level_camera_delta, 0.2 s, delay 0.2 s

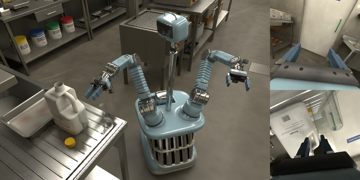R -256 665 786, -43 13 -89, 87 -20 -45, 39. L 564 724 909, -31 7 -95, -95 -9 30, 94. Camera 1704, -2 63 78, 100 4 0

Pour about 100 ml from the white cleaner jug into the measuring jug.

R470478463498503527500 L500500499
